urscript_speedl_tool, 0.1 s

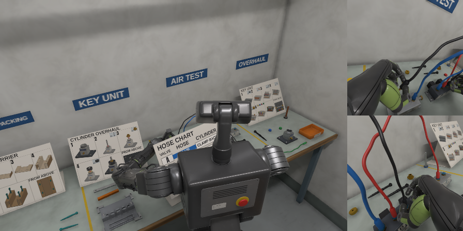R 216 978 1298, -59 64 49, 51 -17 84, 12, tips 17 28 107, 17 66 107, 6 43 74, -10 40 66, -21 39 60. L -21 914 1183, 72 60 35, 36 10 -93, 1, tips 17 -35 106, 19 -57 107, 7 -45 62, -10 -43 56, -22 -41 51. Base. Camera 1055, -2 52 85, 100 5 0

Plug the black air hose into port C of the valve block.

speedl(in_tool([0.000, 0.000, 0.000, 0.00, 0.00, 0.00]), a=5) # right
rq_move(222) # right
set_thumb([0.000, 0.000, 0.000]) # right
set_index([0.000, 0.000, 0.000]) # right
set_middle([0.000, 0.000, 0.000]) # right
set_ring([0.000, 0.000, 0.000]) # right
set_little([0.000, 0.000, 0.000]) # right
speedl(in_tool([0.000, 0.000, 0.000, 0.00, 0.00, 0.00]), a=5) # left
rq_move(255) # left
set_thumb([0.000, 0.000, 0.000]) # left
set_index([0.000, 0.000, 0.000]) # left
set_middle([0.000, 0.000, 0.000]) # left
set_ring([0.000, 0.000, 0.000]) # left
set_little([0.000, 0.000, 0.000]) # left
set_base([0.000, 0.000, 0.00])
